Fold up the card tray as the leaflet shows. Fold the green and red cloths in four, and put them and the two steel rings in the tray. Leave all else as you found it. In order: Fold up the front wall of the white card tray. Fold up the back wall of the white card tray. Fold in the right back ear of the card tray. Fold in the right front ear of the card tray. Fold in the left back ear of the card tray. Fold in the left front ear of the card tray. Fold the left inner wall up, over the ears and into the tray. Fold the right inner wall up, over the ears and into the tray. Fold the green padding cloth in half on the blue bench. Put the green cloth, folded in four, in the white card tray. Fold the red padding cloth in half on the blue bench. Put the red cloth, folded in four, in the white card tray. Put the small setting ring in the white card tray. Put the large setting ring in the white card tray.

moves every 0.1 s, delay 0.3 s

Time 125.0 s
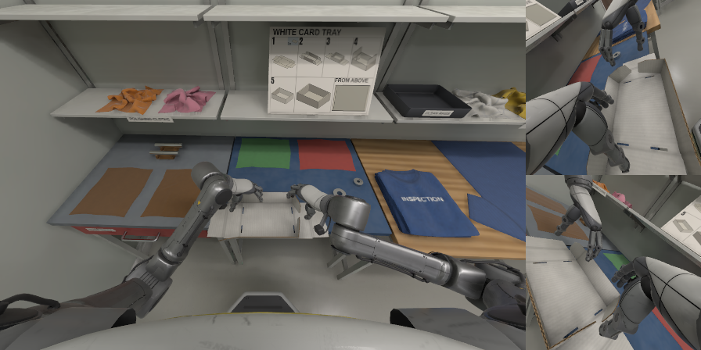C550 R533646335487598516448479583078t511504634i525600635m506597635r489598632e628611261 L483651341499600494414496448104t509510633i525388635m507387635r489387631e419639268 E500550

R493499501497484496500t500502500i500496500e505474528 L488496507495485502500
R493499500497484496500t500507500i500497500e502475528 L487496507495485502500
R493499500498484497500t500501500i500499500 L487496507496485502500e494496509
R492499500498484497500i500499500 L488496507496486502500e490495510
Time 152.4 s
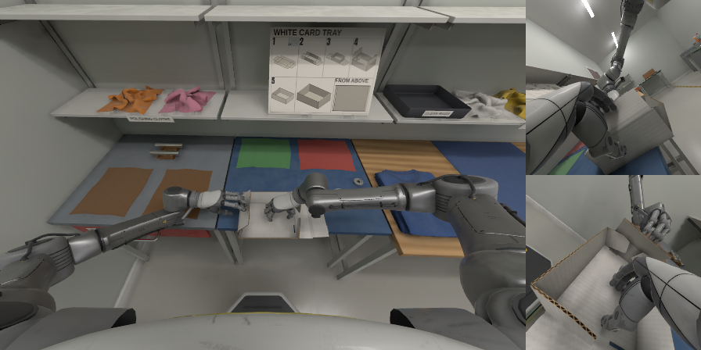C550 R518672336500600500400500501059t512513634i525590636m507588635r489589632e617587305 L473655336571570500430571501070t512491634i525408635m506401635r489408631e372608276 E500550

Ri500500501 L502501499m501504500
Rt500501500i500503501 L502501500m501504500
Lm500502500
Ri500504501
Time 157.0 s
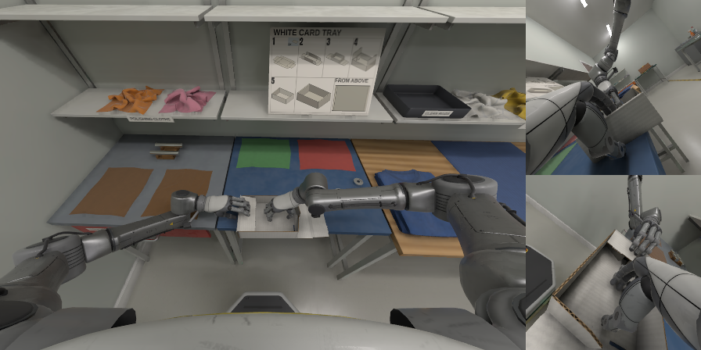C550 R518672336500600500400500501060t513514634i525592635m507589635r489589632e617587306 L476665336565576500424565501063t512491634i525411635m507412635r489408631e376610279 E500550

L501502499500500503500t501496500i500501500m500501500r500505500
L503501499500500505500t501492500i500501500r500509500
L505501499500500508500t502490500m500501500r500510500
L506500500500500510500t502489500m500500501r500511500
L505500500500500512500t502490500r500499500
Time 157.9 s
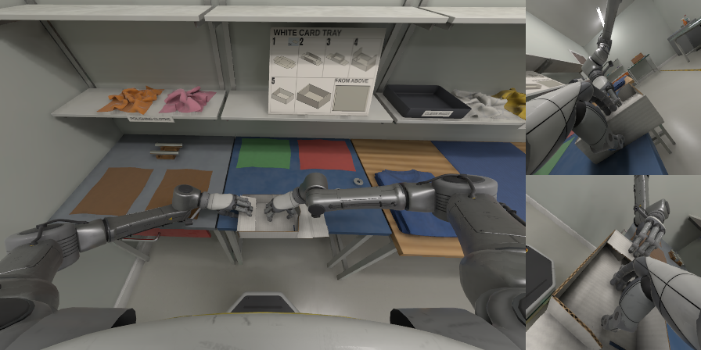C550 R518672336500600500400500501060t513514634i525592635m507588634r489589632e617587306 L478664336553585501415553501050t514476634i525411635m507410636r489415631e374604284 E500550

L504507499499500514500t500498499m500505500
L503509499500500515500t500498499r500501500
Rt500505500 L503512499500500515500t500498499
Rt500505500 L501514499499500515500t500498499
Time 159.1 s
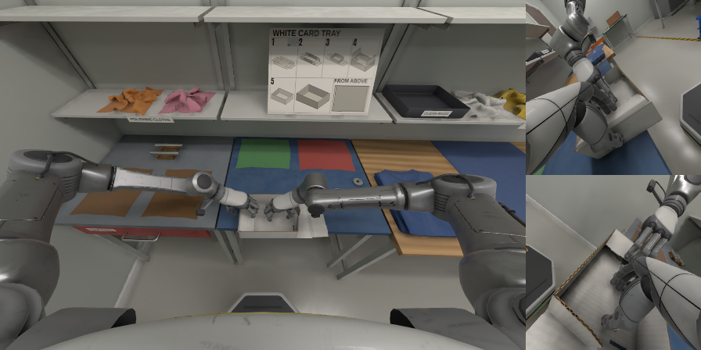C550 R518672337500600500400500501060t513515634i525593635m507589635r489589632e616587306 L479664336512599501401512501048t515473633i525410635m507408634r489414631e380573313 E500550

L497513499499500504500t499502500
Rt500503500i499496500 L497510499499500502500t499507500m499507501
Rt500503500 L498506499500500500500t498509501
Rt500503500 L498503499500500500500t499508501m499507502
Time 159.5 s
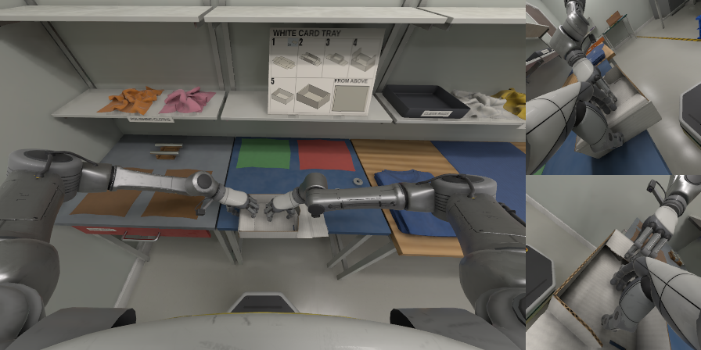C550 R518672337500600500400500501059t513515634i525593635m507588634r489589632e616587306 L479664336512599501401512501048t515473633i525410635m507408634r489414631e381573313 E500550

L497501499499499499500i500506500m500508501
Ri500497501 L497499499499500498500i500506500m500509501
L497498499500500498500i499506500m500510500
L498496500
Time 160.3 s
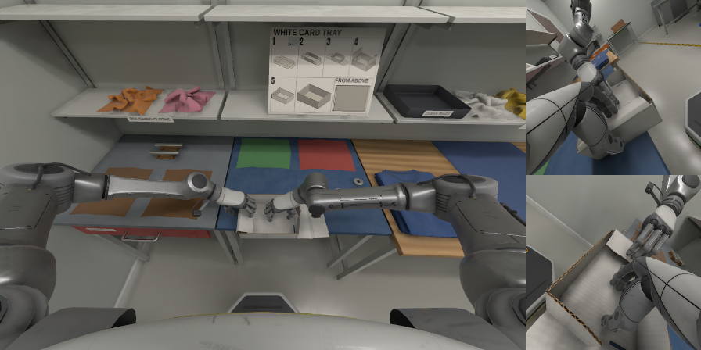C550 R518672336500600500400500501059t513514634i525592635m506588635r489589632e617587305 L479662335519598500402519501049t513483634i524418635m507417636r489414631e377578307 E500550

Rt500505500 Lm500501499
Rt500505500 Lm500500499
Rt500504500i500497500 Lt500498500i500501500m500502500r500501501
Rt500504500 L501502500500500501500t501494500i500505500m500500501r500505501
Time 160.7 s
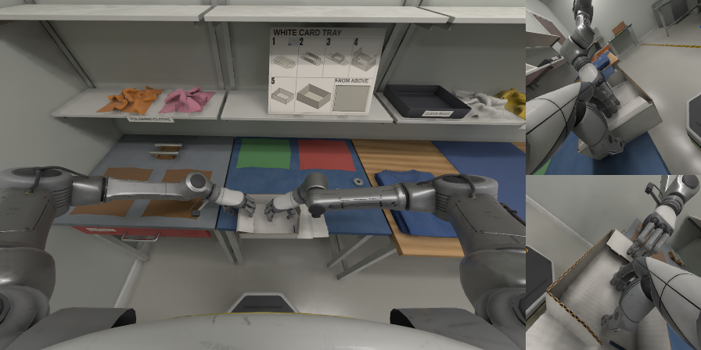C550 R518672336500600500400500501059t513514634i525592635m506587635r489589632e617587305 L479662335521598500402521501050t513483634i525416635m507418635r489414631e376579306 E500550

L502504500500500502500t501491500i500508500r500508500
Rt500503500 L502505500500500502500t502489500i500511500m500499500r500511500
Rt500503500 L502505500500500503500t500498499i500501500m500502499r500505500
Rt500503500 L502505499500500504500t500497499i499501499m500503499
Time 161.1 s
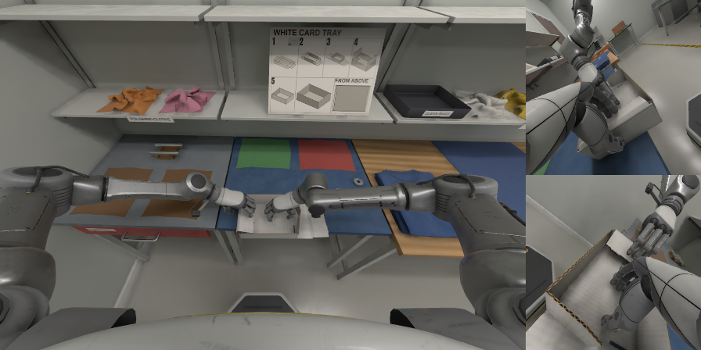C550 R518672336500600500400500501059t513514634i525592635m506587634r489589632e617587305 L479662335520598500402520501045t514480634i525419635m507418636r489417632e376579306 E500550

L502505499500500504500t500495498i499503499m500506499
L502505499500500505500t500494499m500506500r500503500
L501504500500500505500t500495499i500504500m500504500
L500504500500500505500t500495500
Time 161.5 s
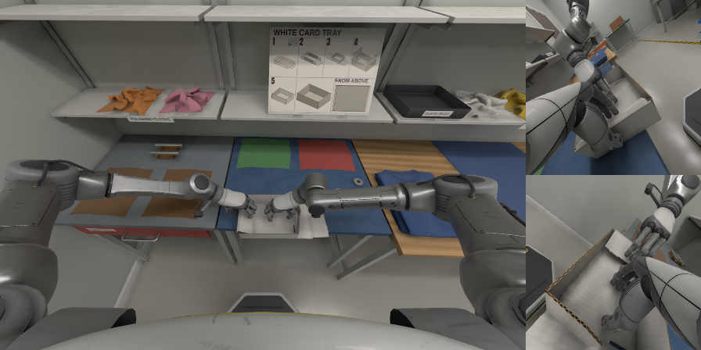C550 R518672336500600500400500501059t513514633i525592635m506587634r489589632e617587305 L479664335516599500401516501037t515474634i525422635m507420635r489424632e378577309 E500550

L500504500500500505500t500494499i500503500m500502500r500502500
L499503500500500504500t500493499i500504500m500502500
L499503500500500503500t500492498i500505499m500503499r500503500
Lt500491498i500506499m500504499
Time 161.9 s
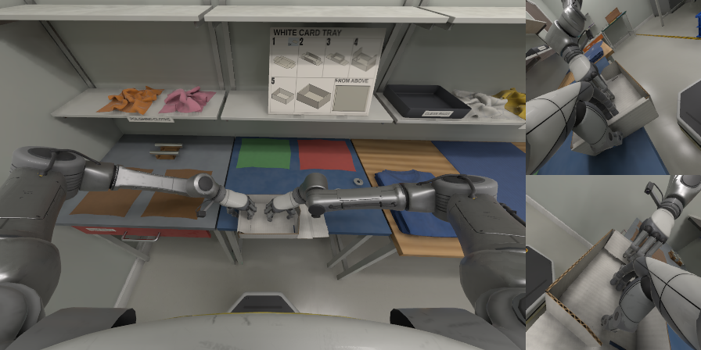C550 R518672336500600500400500501059t513514633i525592635m506587634r489589632e617587305 L479666335509600500400509501029t515471633i524426635m507424635r489427632e382572314 E500550

Lt499491498r500503499
Lt499491498i499505499m500503500r500504499
Lt499489498i499506499m500503500
Lt499488497i499507498m500503499
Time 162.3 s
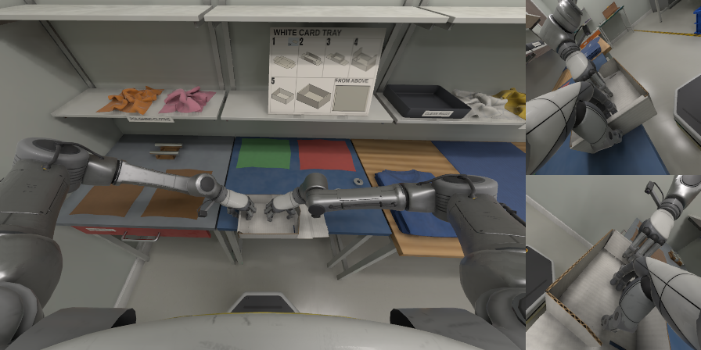C550 R518672336500600500400500501059t513514633i525592635m506587634r489589632e617587305 L478667335505600500400505501023t516467633i525429635m507428634r489429632e384569317 E500550

Lt499486496i500507498m500504499
Lt499485495i500507498m500504499r500502499
Lt499488497i500505499m500502500
Lt498492498i500503500r500501500
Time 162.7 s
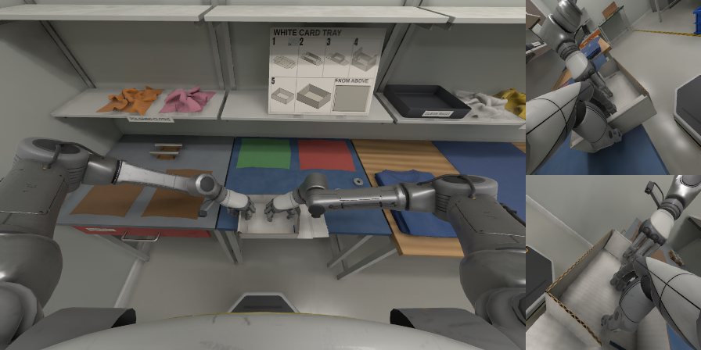C550 R518672336500600500400500501059t513514633i525592635m506587634r489589632e617587305 L478667335505600500400505501019t516466633i524431634m507430634r489432631e385569317 E500550

Lt497496499i499500500m500499500r500499500
Ri500498501 Lt497495499
Rm500500501 L501501499500500501500t498485495i499506498m500502499r500501500
L500501500500500502500t499479493i499510497m500505499
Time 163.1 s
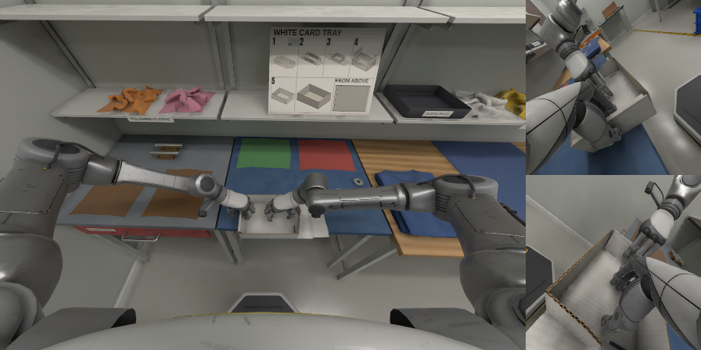C550 R518672336500600500400500501059t513514633i525592635m506587634r489589632e617587305 L478667335505600500400505501016t516465633i525433634m507432634r489433631e385569317 E500550

L500501500500500502500t499478492i499511496m500505498
L500500499500500502500t499478492i499512496m500506498r500503499
Rt500504500 L500501499500500502500t499477491i499512496m499506498
Rt500504500 L500501499500500503500t499477491i499513496m499507498r500504499
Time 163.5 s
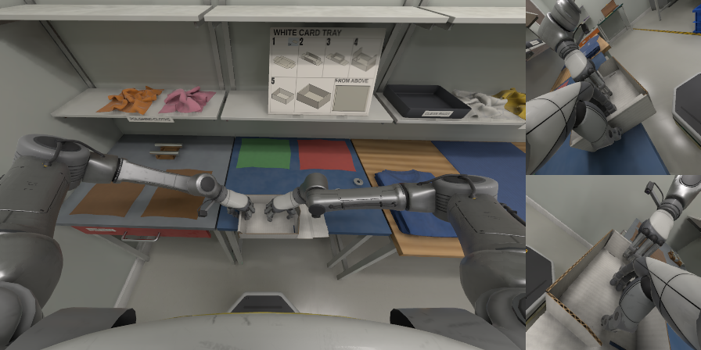C550 R518672336499600500400499501059t513514633i525592636m506587635r489589632e617587305 L478667335504600501400504501015t516464633i524433634m507432634r489432631e385568318 E500550

Rt500504500i499497500 L499501499500500503500t499475490i499514496r500503499
Rt500504500 Lt499475490m500508498
Rt500504500 L499502499500500502500t499474489i498515495r500503499
Rt500504500 Lt498474489m500508497
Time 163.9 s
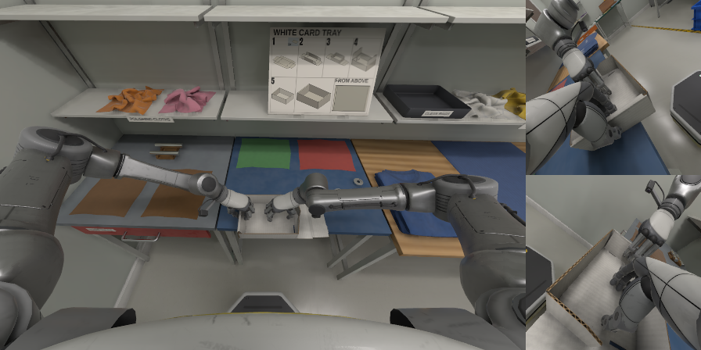C550 R518672336499600500400499501059t513514633i525592636m506587635r489589632e617587305 L477667335500600501400500501013t517462633i525433634m506433634r489433631e387565320 E500550

Rt500504500 Lt498474489
Rt500504500 Lt498474489
Rt500503500i500497500 Lt498474489
Lt498474489
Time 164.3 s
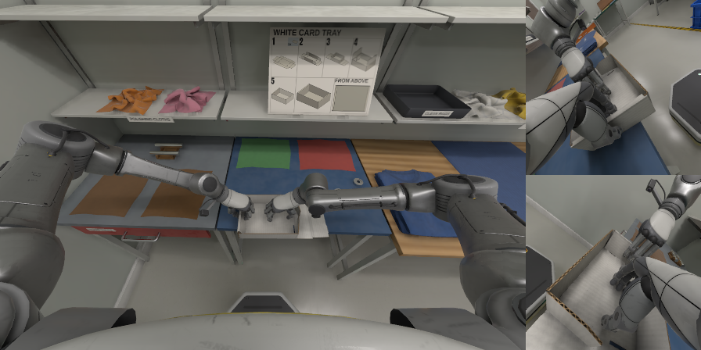C550 R518672336499600500400499501059t513514633i525592635m506587635r489589632e617587305 L477667336498600501400498501013t517462633i525434634m507433634r489434630e389563321 E500550

Lt497474489
Ri500498500 Lt497474489
Lt497474489
Lt497474489
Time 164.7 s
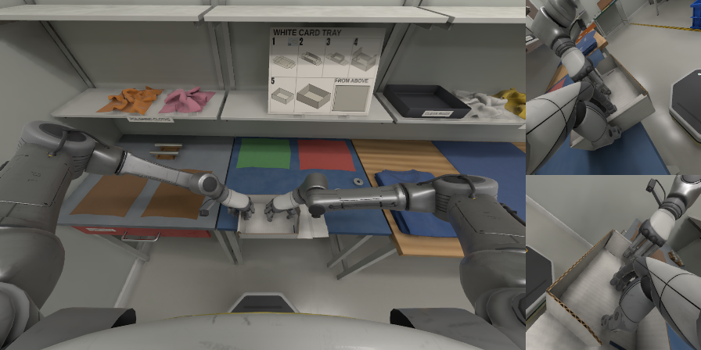C550 R518672336499600500400499501059t513514633i525592635m506587635r489589632e617587305 L477667336498600501400498501012t517462633i524434634m507433634r489434630e389563321 E500550

Lt496474489r500503499
L498501499t496474489
L499500499t496475489
L499499499t496475489
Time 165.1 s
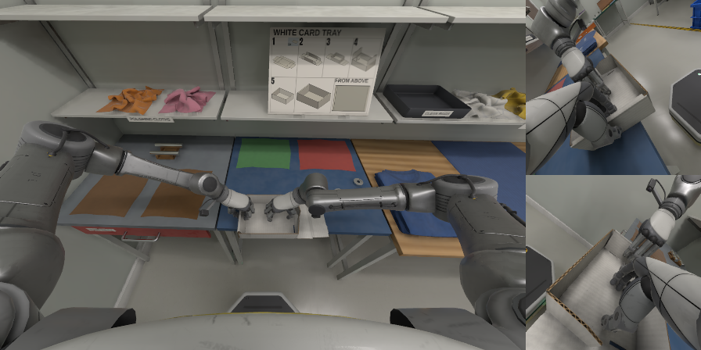C550 R518672336500600500400500501059t513514633i525592635m506587635r489589632e617587305 L477667336498600501400498501012t517462633i524434634m507434634r489434630e389563321 E500550

L499498499t496475489m500508497
L499497499t495475489r500503499
Lt495475489
Lt495475489m499508497
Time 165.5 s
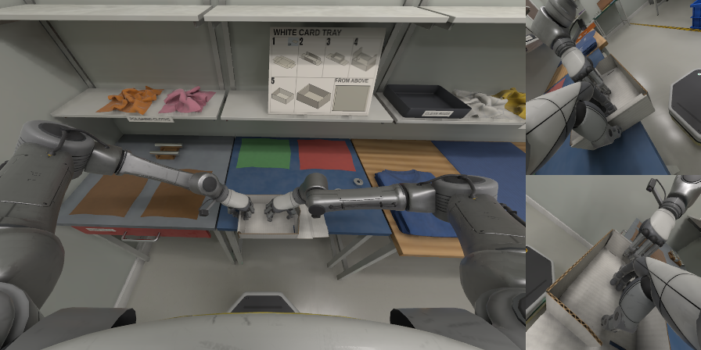C550 R518672336500600500400500501059t513514633i525592635m506587635r489589632e617587305 L477667335498600501400498501011t517461633i524435634m507434634r489434630e389563321 E500550

L500497500t494476490r500503499
Lt494476490
Lt494476490i499513496
Rt500502500 Lt493477490m500507498r500501500
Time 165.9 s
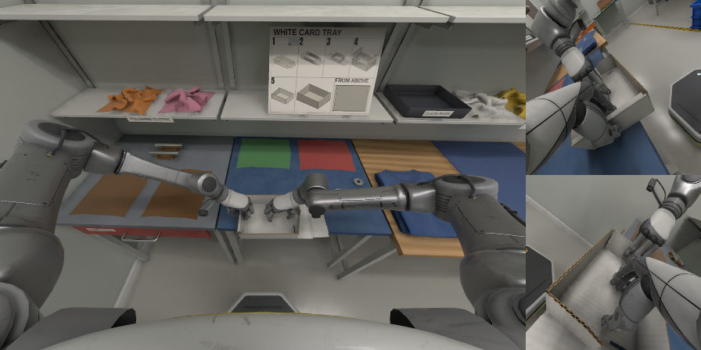C550 R518672336500600500400500501059t513514633i525592635m507587635r489589632e617587305 L477667335498600501400498501008t517460632i524436634m507435634r489435630e389562321 E500550

Lt493477490
Lt493476490i498512496
Lt493475489m499507497
L501499499t493474488i498512495
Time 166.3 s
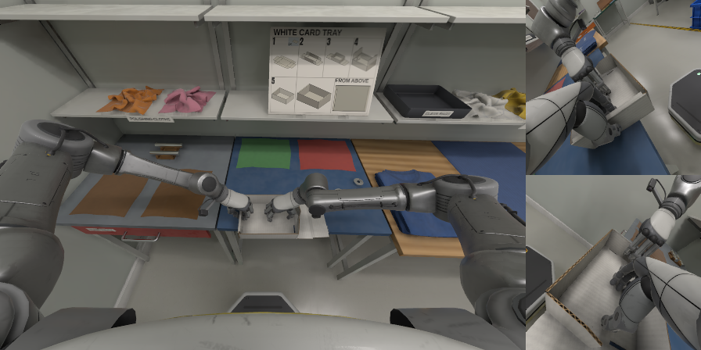C550 R518672336500600500400500501059t513514633i525592635m507587635r489589632e617587305 L477667335498600501400498501004t517459633i525439634m507438634r489437630e389562321 E500550

L501500499t493474488i498513495m500508497
L501501500t493474488m500508497
L501503500t492474488
L500504499t492474488i498512495r500501500
L500504499t492474488
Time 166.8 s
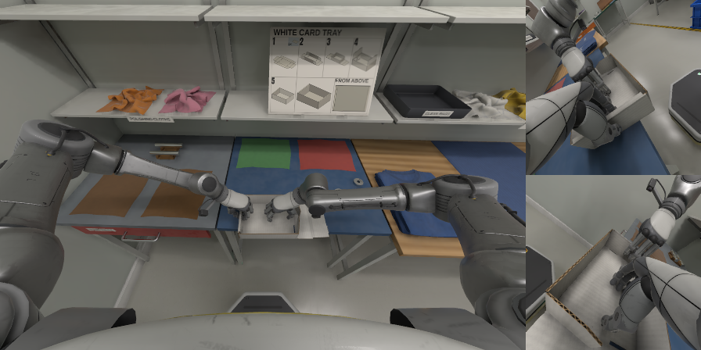C550 R518672336500600500400500501059t513514633i525592635m507587635r489589632e617587305 L477667335498600501400498501004t517459633i525439634m507438634r489437630e389562321 E500550

Lt492474488
Lt491474488
Lt491474488i498511496r500501500
Lt491474488
L500504499499500500500t496479492i498509497m500506498
L500502499499500499500t497492497i499504499m500502499
L500501499500500499500t500501500i500500499m500499500r500499500
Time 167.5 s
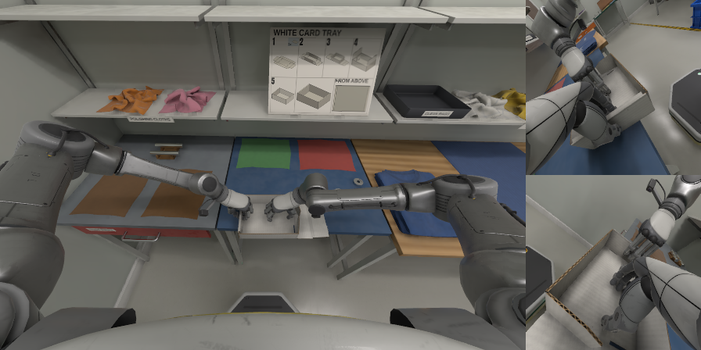C550 R518672336500600500400500501059t513514633i525592635m507587635r489589632e617587305 L477667336498600501400498501004t517459633i525439634m507439634r489438630e389563321 E500550

L500500499500500499500i500499500
Lm500499500r500498500
Lt500500499i500499500m500499500r500498500
L501500500t500502500i500498500m500497500r500497500
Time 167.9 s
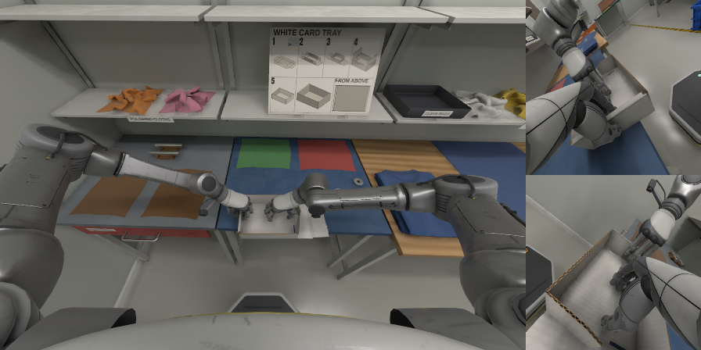C550 R518672336500600500400500501059t513514633i525592635m507587635r489589632e617587305 L477667336499600500400499501006t517460633i525439635m507438634r489438630e388564320 E500550

L501499500t499507500i500493500m500493500r500493500
L501498500t498512501i500489501m500489501r500489501
L501496499t498514501i500487501m500488501r500488501
L501495499t498513501i500487501m500488501r500487501
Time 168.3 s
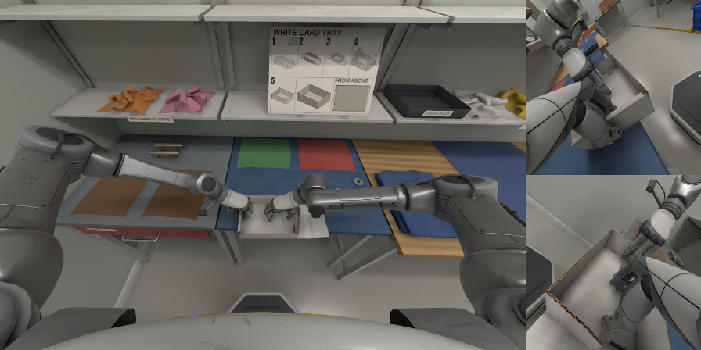C550 R518672336500600500400500501059t513514633i525592635m507587635r489589632e617587305 L477667335500600500400500501011t516463633i525436635m507435634r489434630e387564320 E500550

L501494500t498511500i500488500m500488500r500488500
L501494500t498510500i500489500m500489500r500488500
L502492499r500493500
L502491499r500497500
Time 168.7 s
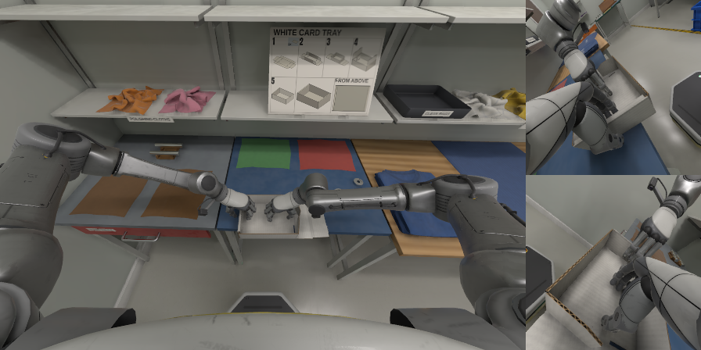C550 R518672336500600500400500501059t513514633i525592635m507587635r489589632e617587305 L477665335500600500400500500041t514478634i525421636m507421635r489419631e387563320 E500550

L501494500
hold
hold
R503494498499500500500t500503500m500499500r500498500 L501493500t500498500i500502500m500501500r500501500
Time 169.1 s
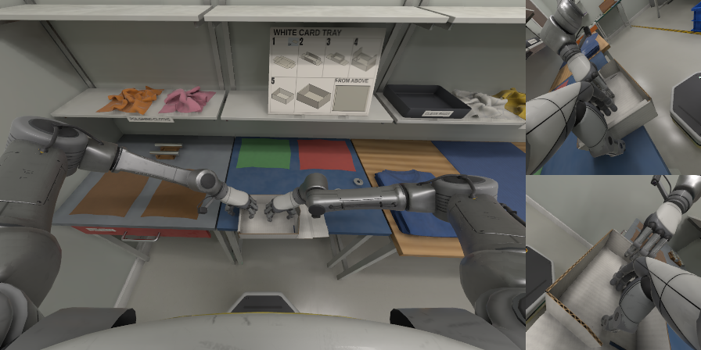C550 R518672336500600500400500501059t513514633i525592635m507587635r489589632e617587305 L478662335500600500400500500058t513486634i525412636m507412635r489411631e388560321 E500550

R504479498500500501500t500509500i499495500m500497500 L501486500t501494500i500505500m500505500r500505500
R503466500501500502500t501518498i499490499m500494499r500498500 L501481499i500508500m500508500r500508500
R503463498500500503500t501522496i499487499m500493499 L501481497i500505500m500505500r500506500
R505463497499500504500t499494501i500499501m500502501 L504484497t501496500i500506500m500505500r500505500
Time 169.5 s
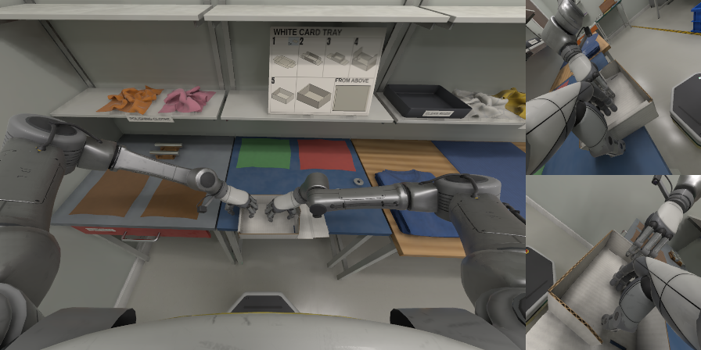C550 R519671335500600499400500501058t513515633i525591635m506587635r489588632e618586305 L478661335500600500400500501058t513486634i525412636m507412635r489411631e388559321 E500550

R509467497500500505500t498487502i501502501m500502501r500498500 L509488498m500504500r500504500
R516478497500502506500t497484503i501505501m500505501r500499500 L514493500t501497500
R513491497500502505500 L510498500i499502500m499500500
R505499498500501502500r500501500 L504499499t500491499i499506499m500502500
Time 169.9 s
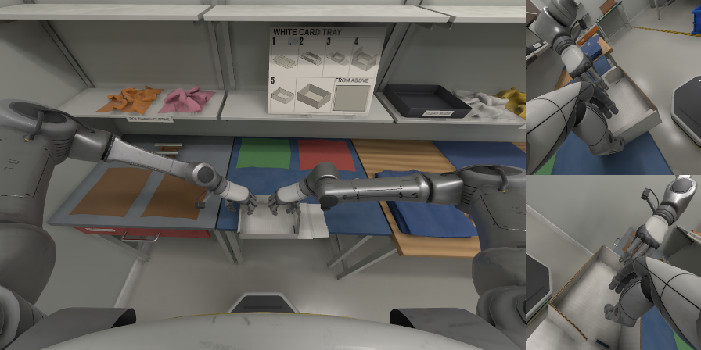C550 R520656335495600500400495501032t516532632i524580635m506581634r489587632e623578304 L479654335500600500400500500045t514480634i525419636m507419635r489418631e387552321 E500550

Rt500499500 Lt500499500i499500500m500500501
Li500499500m500501500
hold
L500500499t500501500
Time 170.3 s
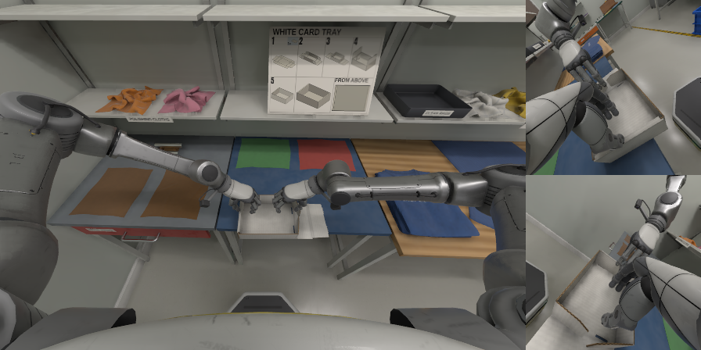C550 R524651334489599501401489503053t513516635i525585636m507586635r489586632e628573299 L482652335500600500400500501034t515474634i524425635m506422635r489421631e390550324 E500550

R502499498 L502499499
R515498495501503505500 L514500498
R530497491501505510500 L528503498
R539497488501506513500 L529508498
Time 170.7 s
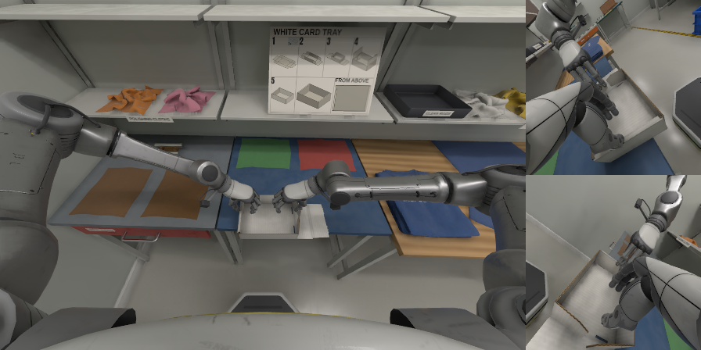C550 R524651334489599500401489503053t513516634i525585636m507586635r489586632e629573299 L482652335500600500400500501037t514476634i524423635m506423635r489421631e391550323 E500550

R542498488501507514500 L519514498
R540498488501507513500 L508519499
R537498488501507512500 L501522499
R534500488501506512500 L498523499
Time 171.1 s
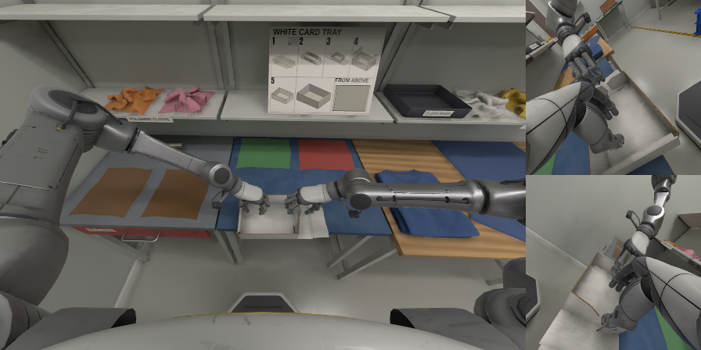C550 R536650331475597503404474510053t513516634i525585636m507586635r489586632e637568289 L492655334499600500400499501037t514476634i524423635m506423635r489422631e400550328 E500550

R532504487502506513500 L499523498
R528512487503507513500 L500521498
R523518487503507513500 L499518499
R519522487503507513500e491550451 L499515499
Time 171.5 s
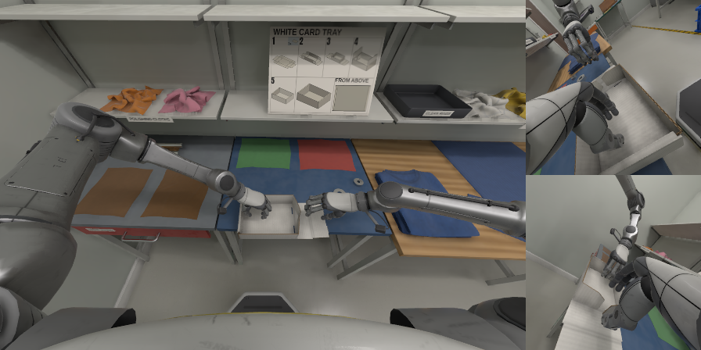C550 R552649326458590509412457518053t513516634i525585636m507586635r489586632e647569269 L493664335500600500400500501037t514476634i524423635m506423635r489422631e403558329 E500550

R518523487504507513500e484555447 L499512500
R519524486504507513500e477556447 L499508499
R518524486503507512500e472552452 L498509499
R511517490502505508500e478535470 Li500498500
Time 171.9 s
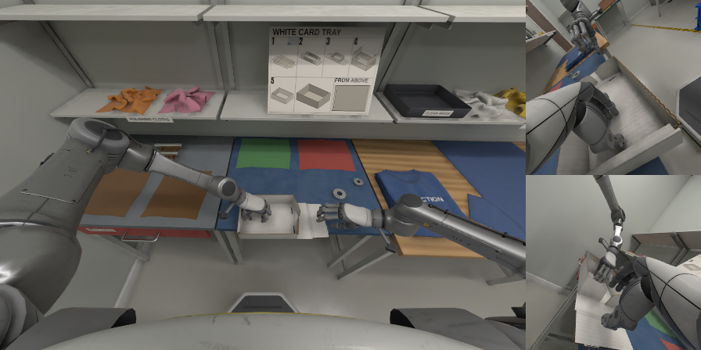C550 R561656322443580519424440524053t513516634i525585636m507586635r489586632e647584247 L493672334500600500400500501037t514476634i525424635m506423635r489422631e403566328 E500550

Re490514489
R499501500 Lt500499501
Lt500498500i500499500
Lt500494499i500502500m500501500
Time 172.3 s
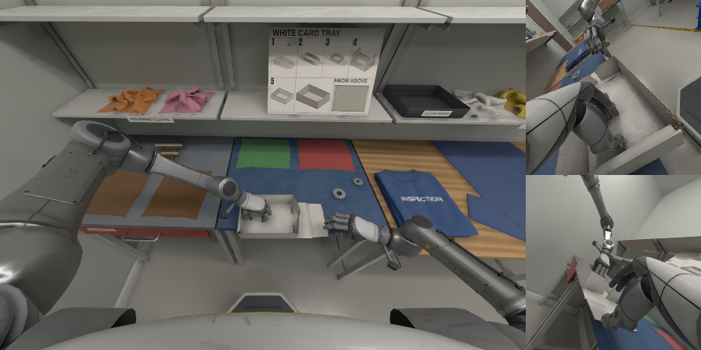C550 R567664318434570528435429527053t513516634i525585636m507586635r489586632e638604229 L493672336500600500400500500037t514477634i525424635m506423635r489422631e403568329 E500550

L498509499t501489499i500505500m500503500
R499500501 Lt501488498
Lt501488498i500505500
Lt500491499i499504500
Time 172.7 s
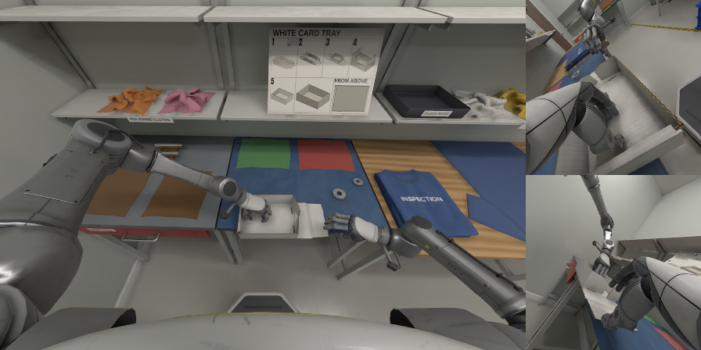C550 R567664318434570528435429527053t513516634i525585636m507586635r489586632e637605229 L493672336499600500400499500037t514477634i525424634m506423635r489422631e404567329 E500550

R499499500 Lt499499500i499501500m500499500
Lt499504501i499499501m500498501
Lt498506501i500499501m500497501
R499503500 Lt498507502i500498501
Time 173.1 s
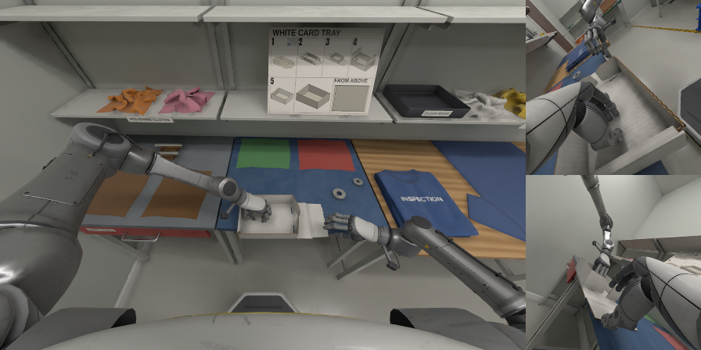C550 R567664318434570527435429527053t513516634i525585636m507586635r489586632e637605229 L494672335501600500400501500024t516466632i525426634m506426634r489422631e402569328 E500550

R498511500 Lt498508502
R497516500
R496517501
R493513501 Li500497501
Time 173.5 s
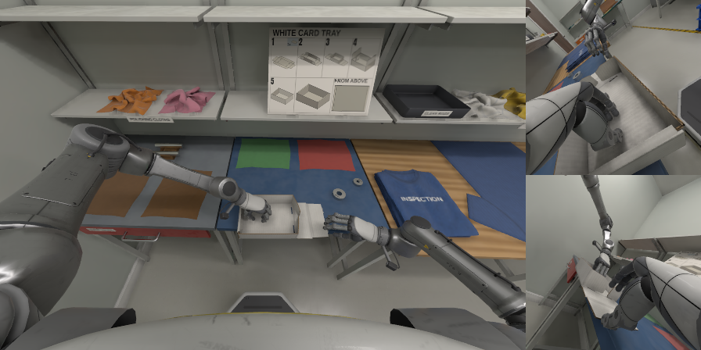C550 R566665318434570527435429527053t513516634i525585636m507586635r489586632e637605229 L494672335501600500400501500025t516466632i525426634m506426634r489422631e402569328 E500550

R487507501 Lt498509502
R484502500 Lm500497501
R484500501
R488496502
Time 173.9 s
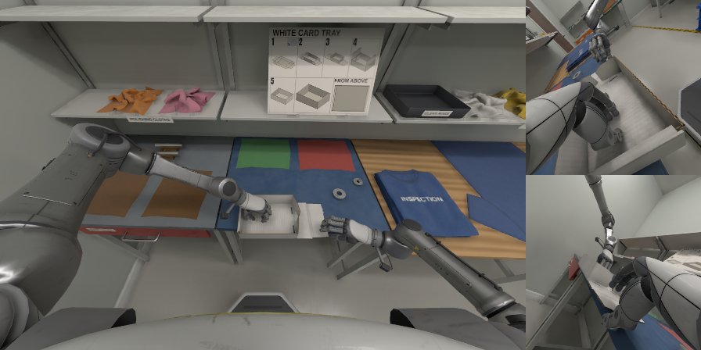C550 R564672319434570527435429527053t513516634i525585636m507586635r489586632e633610230 L493672335501600500400501500025t516466632i525426634m506425634r489422631e402569328 E500550

R493489502e506493505
R496481503500499500500e510488507
R496476505500496500500
R494473506500494499500
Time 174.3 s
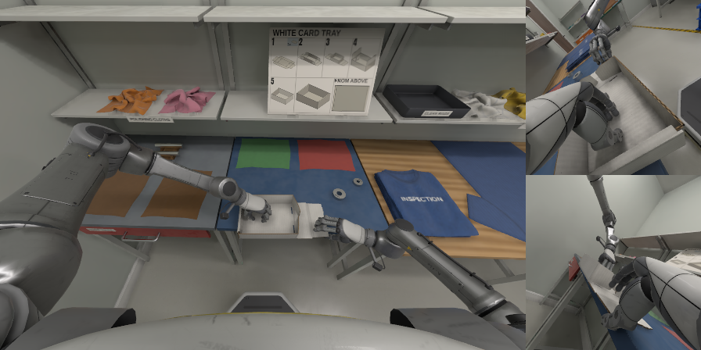C550 R559671320434570527435429527054t513516634i525585636m507586635r489586632e632612231 L494672335501600500400501500025t516467632i525426634m506425634r489422631e402569328 E500550

R490470508499492498500t500501499
R485469509499492498500
R480470510499491498500
R477473509500491497500t500503500e506486532
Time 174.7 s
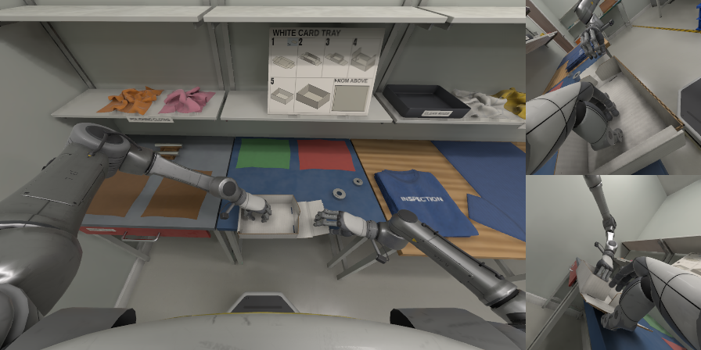C550 R557663321434571524433429524054t513515634i525585636m507586635r489586632e636606235 L493672335501600500400501500025t516467632i525426634m506425634r489422631e402569328 E500550

R475476509500491497500e503488534
R473478509500491498500t501506500e499492534
R470481508500490498500t501507500
R468486507500492497500t501508500
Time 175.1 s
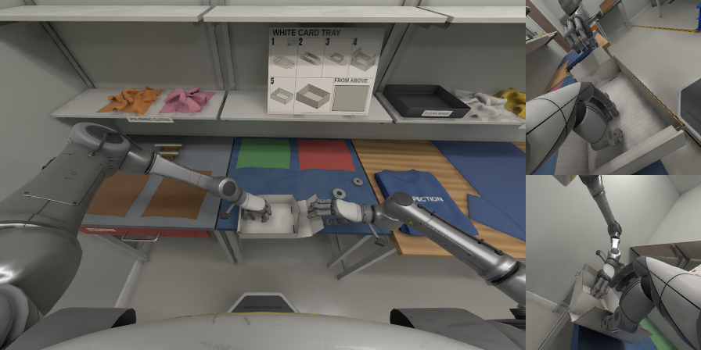C550 R549650325434574514427433515058t512512634i525585636m507586635r489586632e640599246 L493672335501600500400501500025t516467633i525426634m506425634r489422631e402568328 E500550

R467490507500496497500
R467494507500499497500t501506500
R469497505500500498500t500499500
R476500504500501498500t499497500e493499519
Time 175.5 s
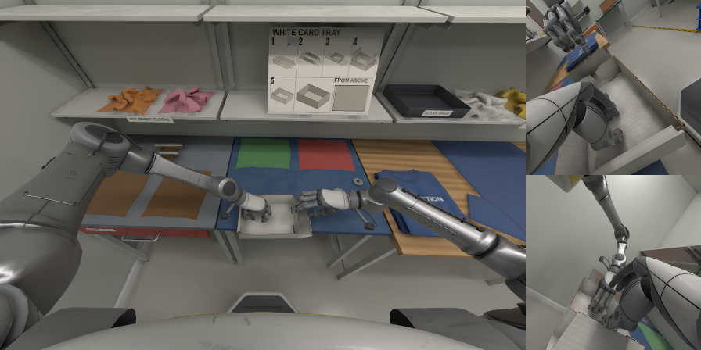C550 R538643328436576506424435506054t513515634i525585636m507586635r489586632e639597260 L493672335501600500400501500025t516467633i525426634m506425634r489422631e402568328 E500550

R487500501
hold
Rt500499500
Rt500499500
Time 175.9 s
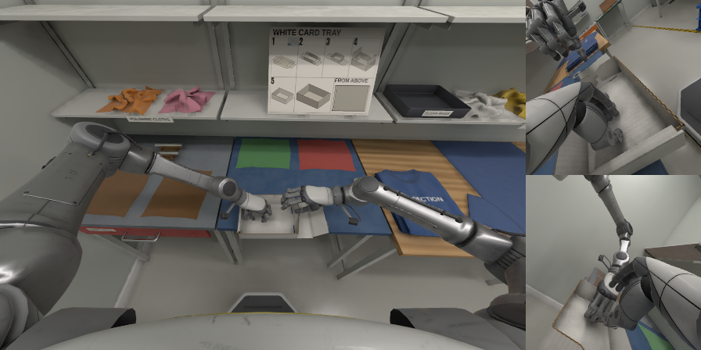C550 R525642331439579505421438506051t513518634i525585636m507586635r489586632e636597270 L494672335501600500400501500025t516467633i525426634m506425634r489422631e403568328 E500550

R503502505500501501500t500503500i500496500m500497500r500497500
R512507514500505502500t501505500i500495500m500495500r500495500
R519510520500508503500m500495500r500495500
R522511522501509503500t500506499i499496499m500498499
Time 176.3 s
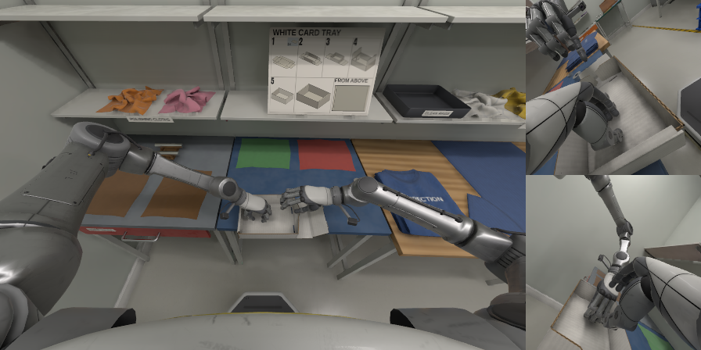C550 R525642331438579505422438506053t513517634i525585636m507586635r489586632e636596270 L494672335501600500400501500025t516467633i525426634m506425634r489422631e403568328 E500550

R520513522501508503500t500499500i500499500m500499500
R517518519500507503500t500499500m500499500
R511523514500505502500e490516496
R504529507e488516499
